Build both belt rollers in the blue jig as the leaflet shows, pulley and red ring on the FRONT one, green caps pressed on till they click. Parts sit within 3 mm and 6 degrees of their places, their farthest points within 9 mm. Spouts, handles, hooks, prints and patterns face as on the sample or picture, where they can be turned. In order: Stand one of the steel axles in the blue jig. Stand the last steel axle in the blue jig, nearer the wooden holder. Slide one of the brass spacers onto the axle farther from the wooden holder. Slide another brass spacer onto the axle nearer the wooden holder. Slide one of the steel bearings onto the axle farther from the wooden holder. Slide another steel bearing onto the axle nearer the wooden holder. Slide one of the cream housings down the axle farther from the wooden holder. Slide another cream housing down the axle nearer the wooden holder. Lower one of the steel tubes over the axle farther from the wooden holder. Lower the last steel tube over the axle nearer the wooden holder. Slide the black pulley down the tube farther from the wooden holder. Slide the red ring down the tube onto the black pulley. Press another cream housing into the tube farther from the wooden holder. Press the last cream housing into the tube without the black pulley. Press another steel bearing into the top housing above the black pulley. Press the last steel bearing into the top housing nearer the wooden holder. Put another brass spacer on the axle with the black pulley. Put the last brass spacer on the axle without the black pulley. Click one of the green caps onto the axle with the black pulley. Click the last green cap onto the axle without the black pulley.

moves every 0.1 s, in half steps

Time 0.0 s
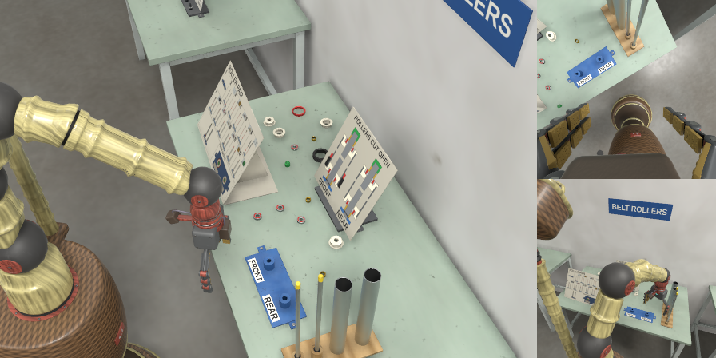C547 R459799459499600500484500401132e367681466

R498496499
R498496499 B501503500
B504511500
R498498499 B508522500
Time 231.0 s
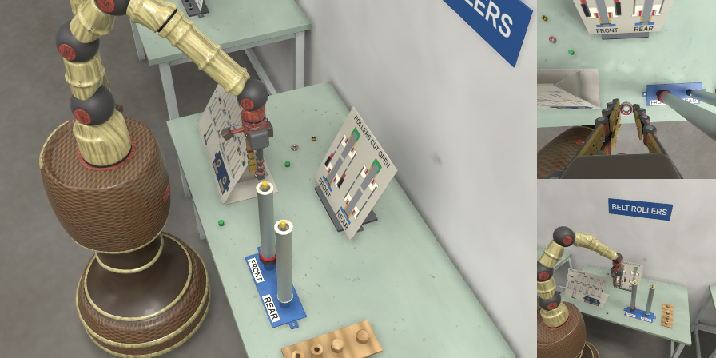C547 R483818557501600499532499405026e401689585

R510390468500498500500
R511390466
R510392461
R511396457
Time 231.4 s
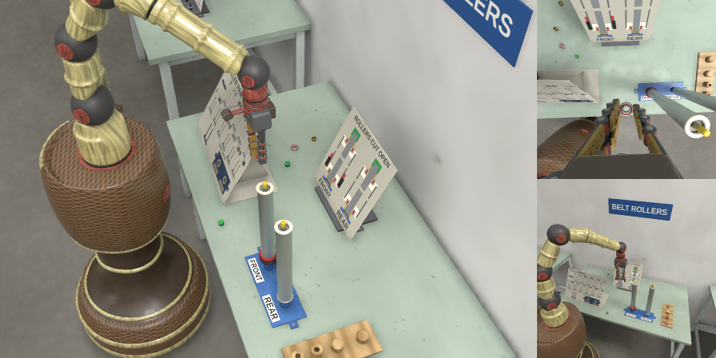C547 R486795550501600500533499406026e395685585

R514400450
R515408440
R517426424
R520450410
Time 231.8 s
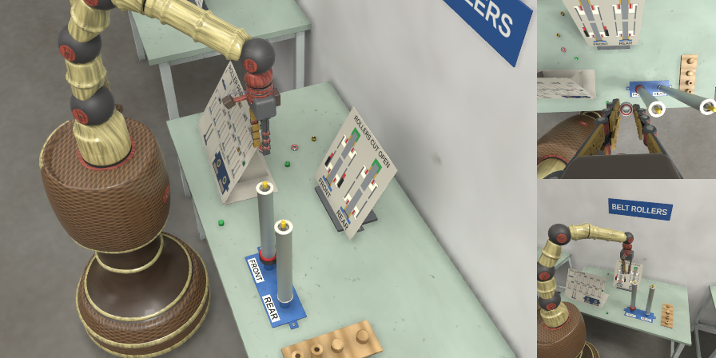C547 R489776537501600500533500406026e396685582

R520486408
R517514419
R510528447
R504526474
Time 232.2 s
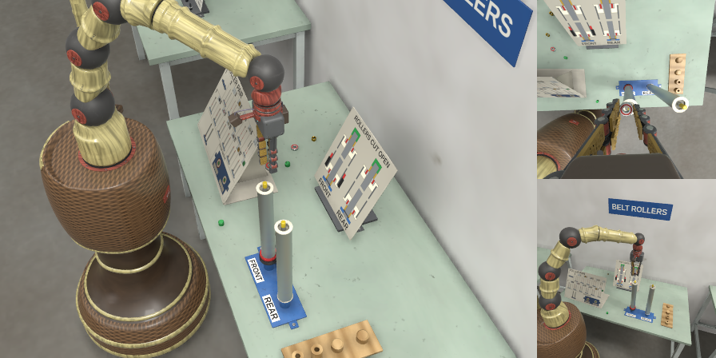C547 R493777521500600501533500406026e404689573

R498514493
hold
hold
hold
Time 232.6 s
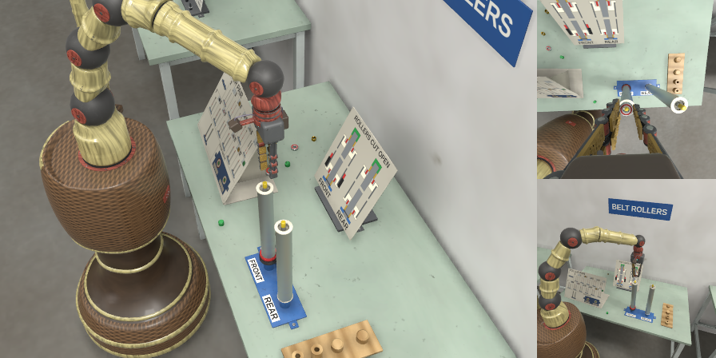C547 R493779520501600499533499406026e404689573

hold
hold
hold
R499498504
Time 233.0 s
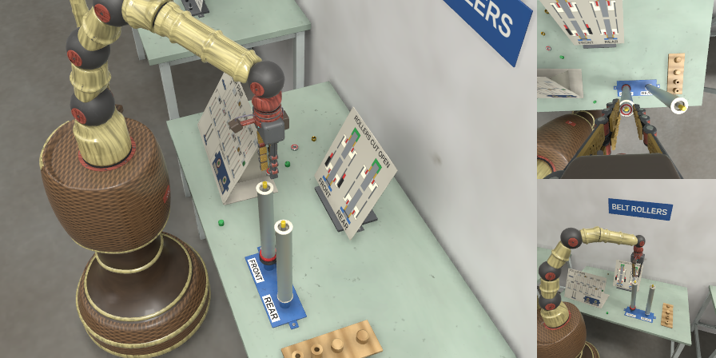C547 R493779520501600500533499406026e404689573

hold
hold
R497496501
hold
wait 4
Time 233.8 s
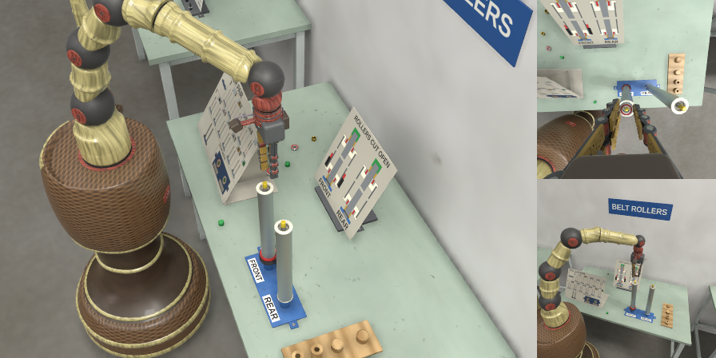C547 R493779520501600500533499406026e404689573

R492504500
R482514497
R475522492
R473526492
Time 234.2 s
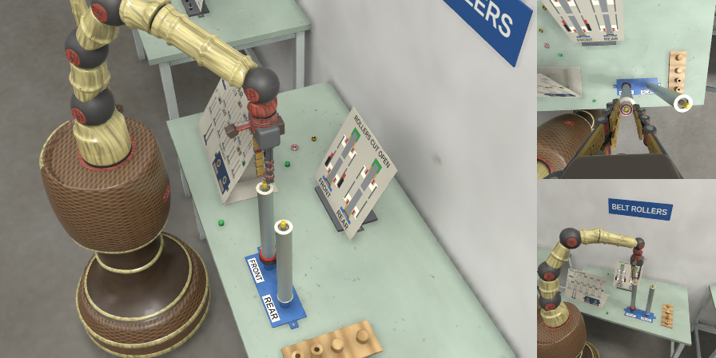C547 R490783518501600500533499406026e403689573

R483522495
R492516500
R497516501
R497522501
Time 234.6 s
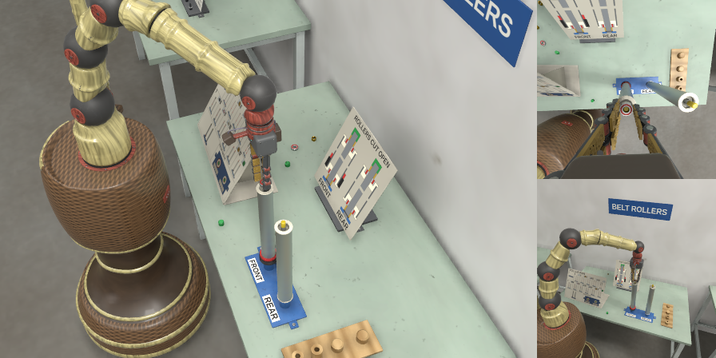C547 R489788518501600500533499406026e403690572

R497522501
R497518501
R497510503
hold
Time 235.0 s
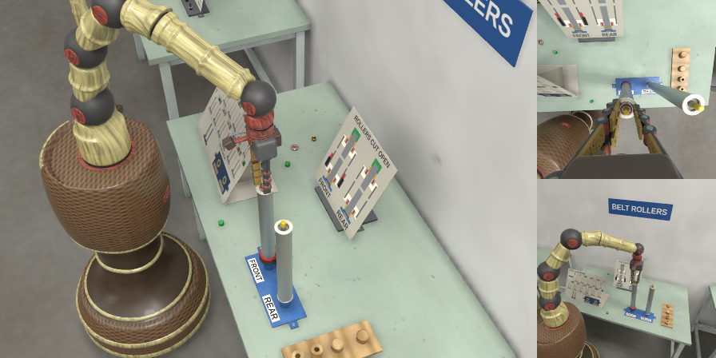C547 R489791518501600499533499406026e403690572

hold
R497500501
R497500501500500500510
R497500501500500500509
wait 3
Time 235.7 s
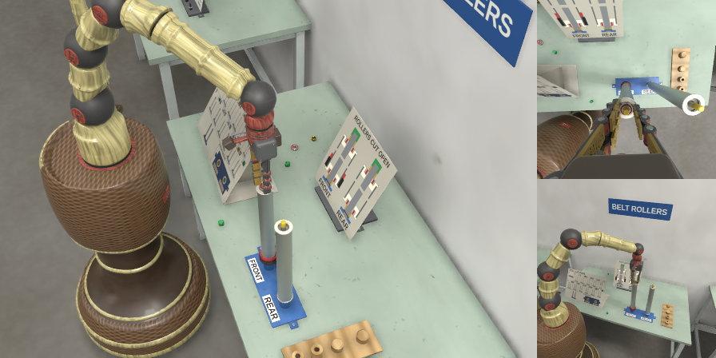C547 R489791518501600499533499406027e403690572

hold
hold
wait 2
R497494503
R497490503
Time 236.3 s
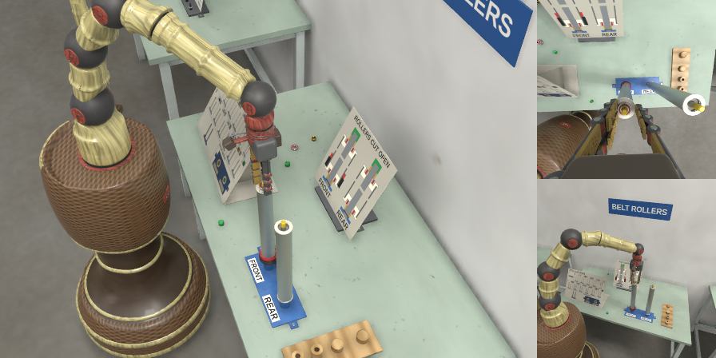C547 R489791518501600500533499406035e403690572

R497486501
R497484501
hold
hold
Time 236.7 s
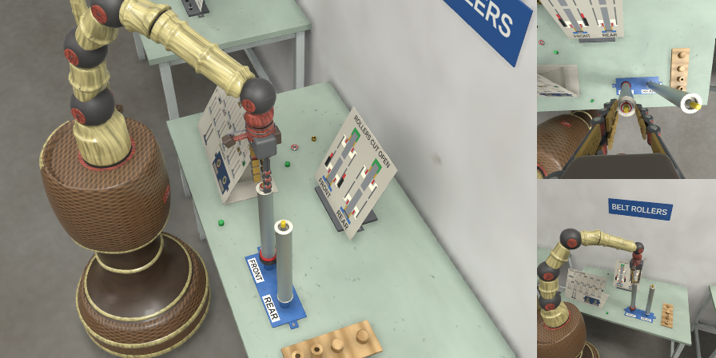C547 R489789518501600499533499406035e403690572

R497496501500500500481
hold
hold
hold
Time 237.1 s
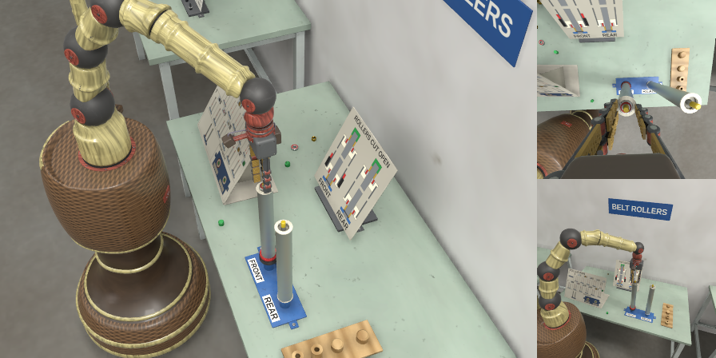C547 R488789518501600500533499406032e403690572

hold
hold
hold
hold
R499500504
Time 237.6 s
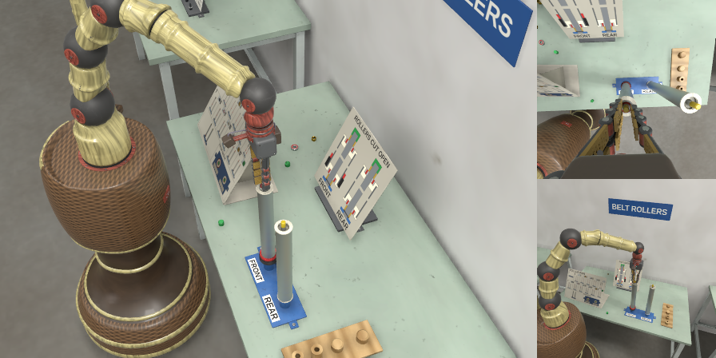C547 R488789518501600500533499406016e403690572

R497508503
R497516503
R495524503
R495534503
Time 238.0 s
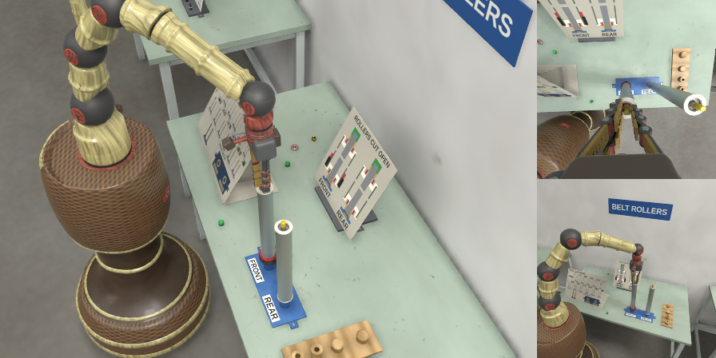C547 R488792518501600499533499406016e403690572

R495538503
R495548503
R495552503
R495554503
